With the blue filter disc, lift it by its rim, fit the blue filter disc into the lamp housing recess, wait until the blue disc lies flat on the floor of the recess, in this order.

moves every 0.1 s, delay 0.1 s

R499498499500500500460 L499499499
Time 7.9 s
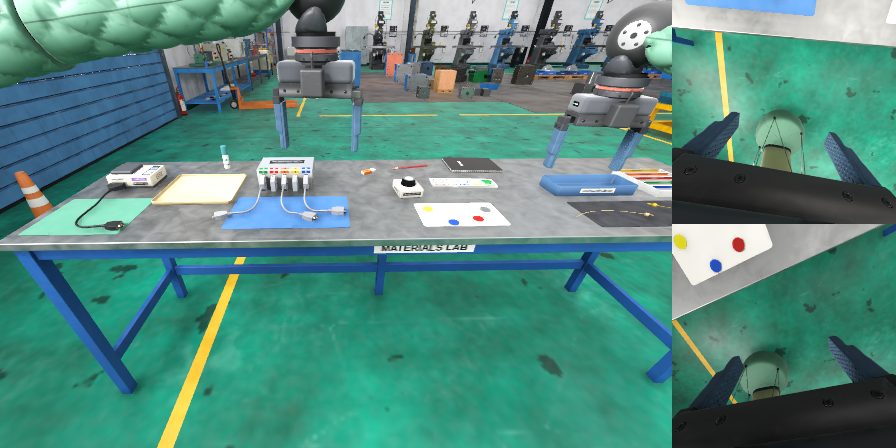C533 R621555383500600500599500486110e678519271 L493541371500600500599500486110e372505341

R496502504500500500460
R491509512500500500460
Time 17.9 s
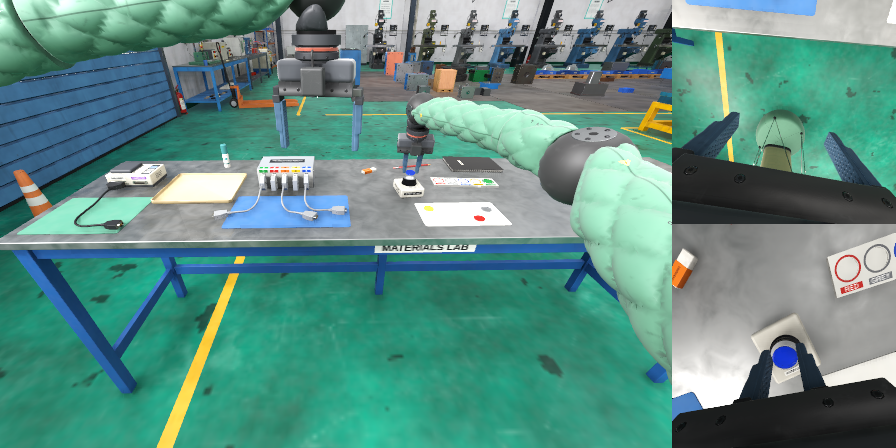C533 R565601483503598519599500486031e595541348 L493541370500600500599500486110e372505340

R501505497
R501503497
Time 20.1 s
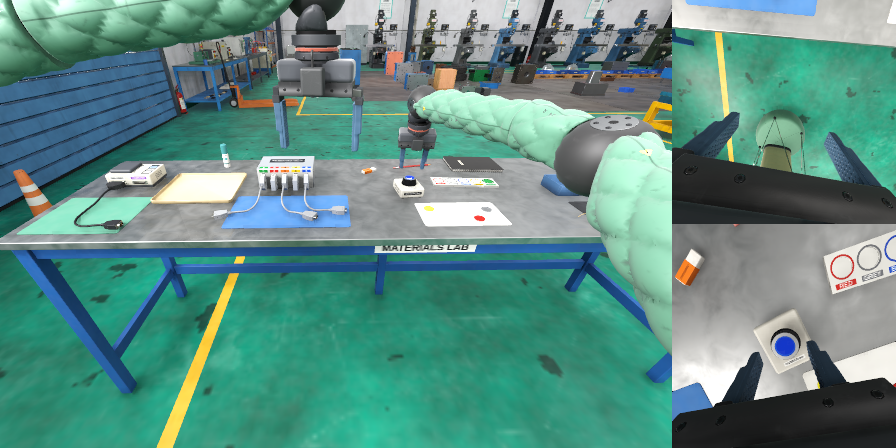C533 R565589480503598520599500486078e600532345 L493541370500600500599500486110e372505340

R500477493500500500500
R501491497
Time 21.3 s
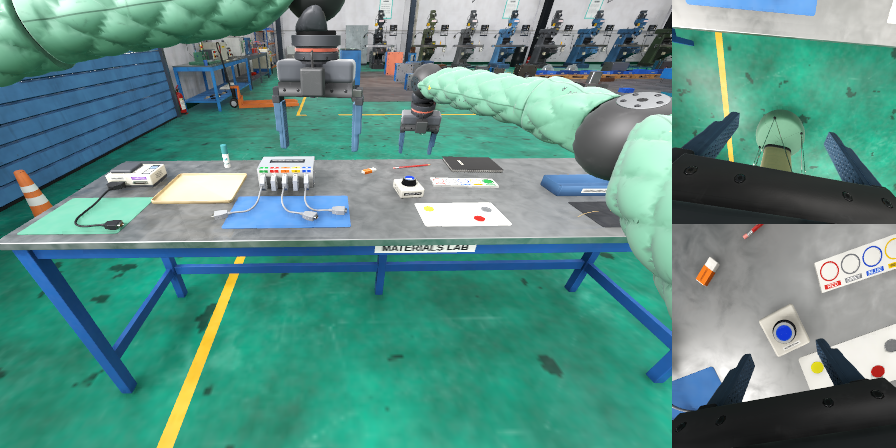C533 R565580478503598520599500486080e601529344 L493541370500600500599500486110e372505340

hold
hold
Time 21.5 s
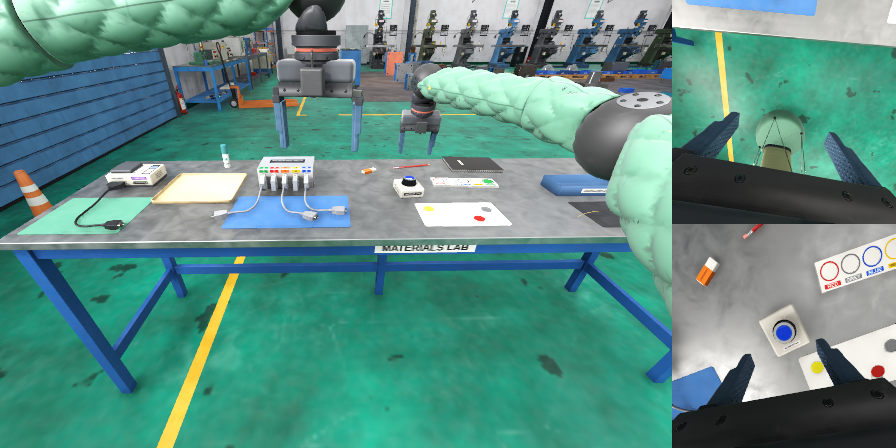C533 R565580478503598520599500486080e601529344 L493541370500600500599500486110e372505340

hold
hold
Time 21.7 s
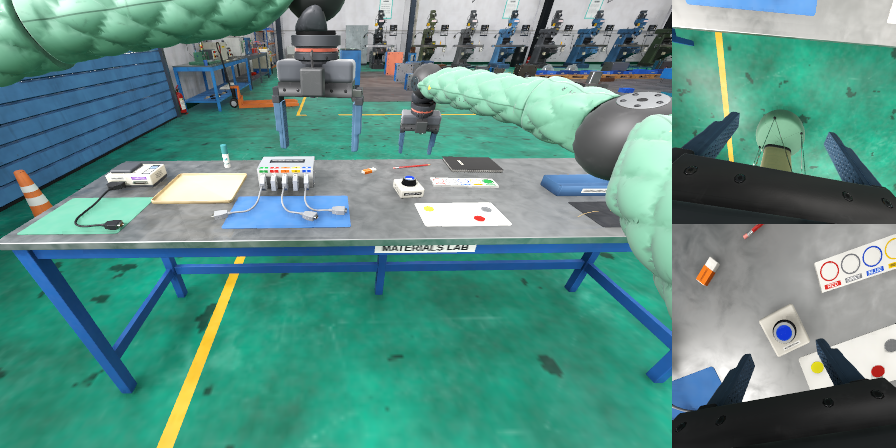C533 R565580478503598520599500486080e601529344 L493541370500600500599500486110e372505340

hold
hold
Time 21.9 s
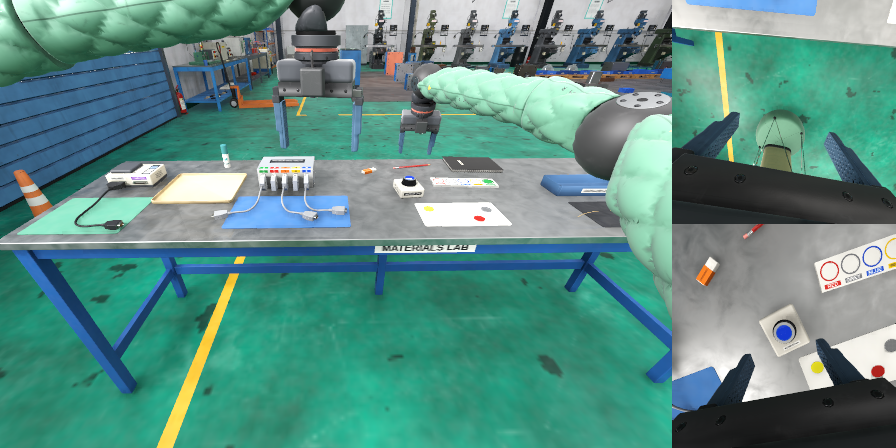C533 R565580478503598520599500486080e601529344 L493541370500600500599500486110e372505340

hold
hold
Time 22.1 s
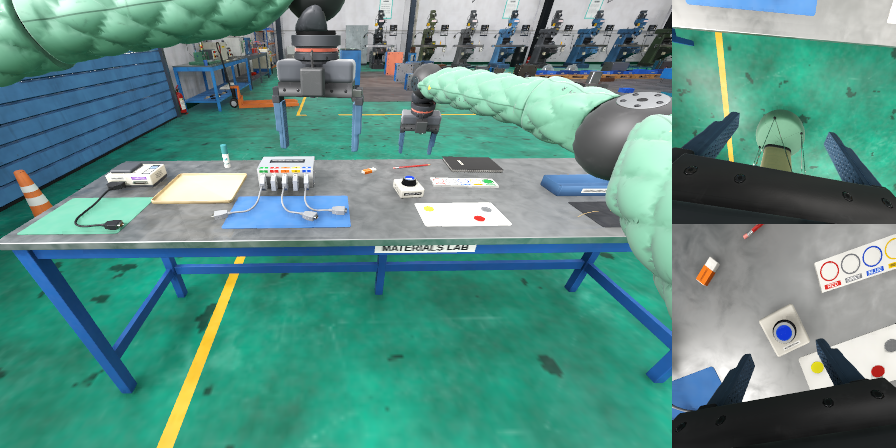C533 R565580478503598520599500486080e601529344 L493541370500600500599500486110e372505340

hold
hold
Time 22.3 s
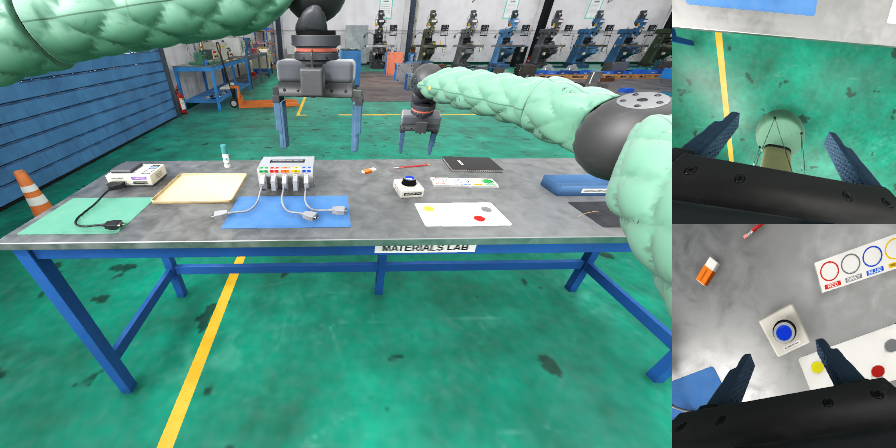C533 R565580478503598520599500486080e601529344 L493541370500600500599500486110e372505340

hold
hold
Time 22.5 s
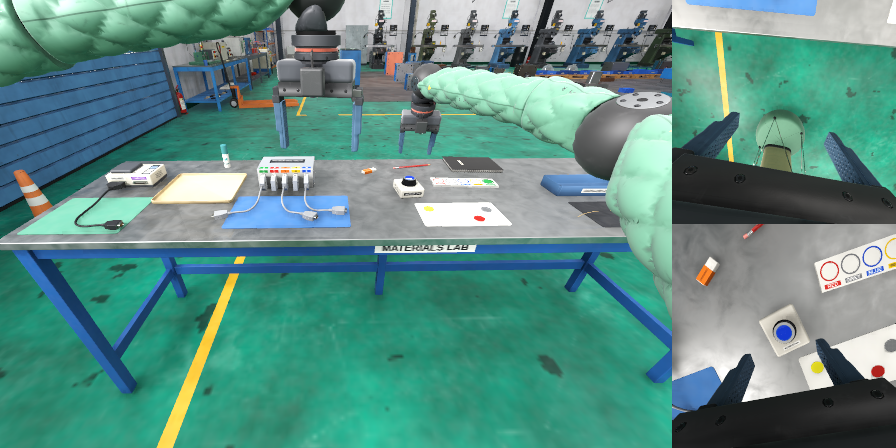C533 R565580478503598520599500486080e601529344 L493541370500600500599500486110e372505340

hold
hold
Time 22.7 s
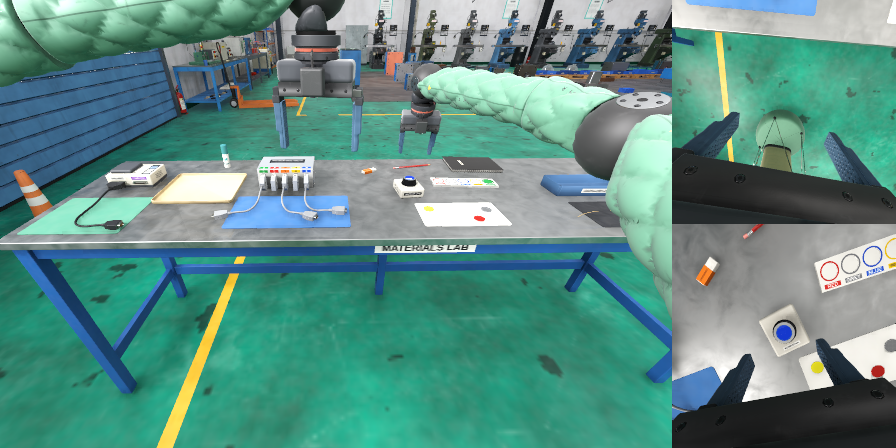C533 R565580478503598520599500486080e601529344 L493541370500600500599500486110e372505340

hold
hold
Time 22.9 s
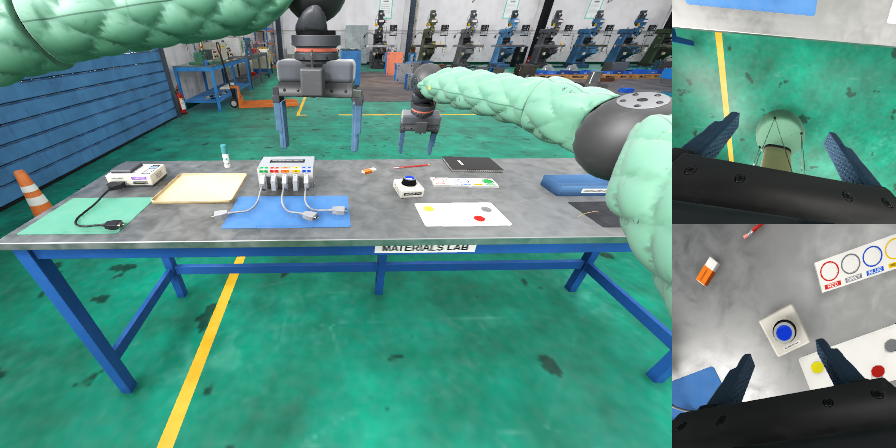C533 R565580478503598520599500486080e601529344 L493541370500600500599500486110e372505340

hold
hold
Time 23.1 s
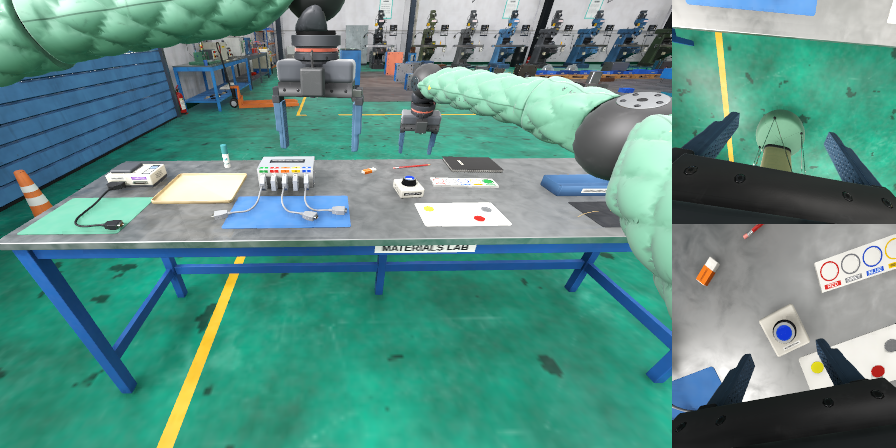C533 R565580478503598520599500486080e601529344 L493541370500600500599500486110e372505340

hold
hold
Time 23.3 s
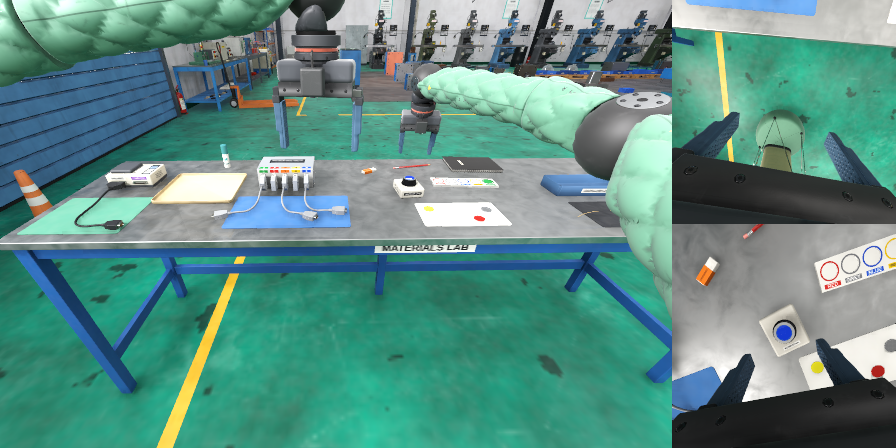C533 R565580478503598520599500486080e601529344 L493541370500600500599500486110e372505340

hold
hold
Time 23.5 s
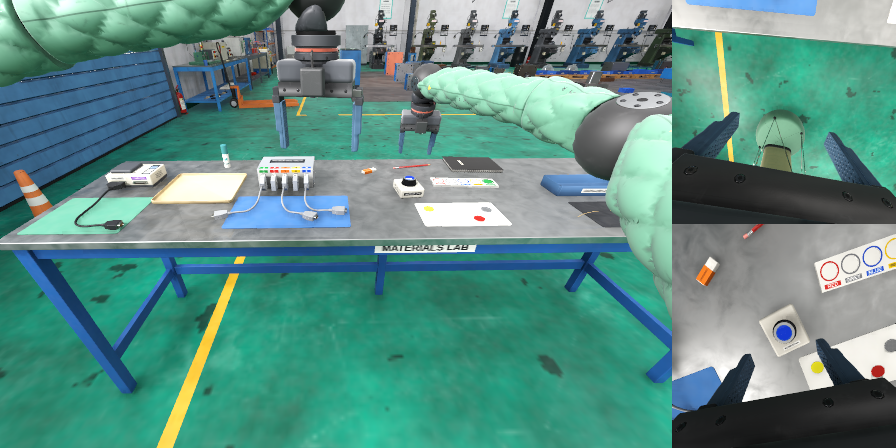C533 R565580478503598520599500486080e601529344 L493541370500600500599500486110e372505340

done
